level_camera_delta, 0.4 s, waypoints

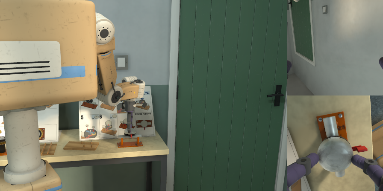R -66 460 1353, 0 100 0, -4 0 -100, 48, tips 0 -32 146, 0 32 146. L -785 -64 966, 60 7 80, -80 4 60, 126, tips 0 75 146, 0 -74 147. Base. Camera 553, 0 21 98, 100 -1 0

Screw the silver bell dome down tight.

R499501499500499500482t500506499i500490498 L500500500500500500500 B500500500
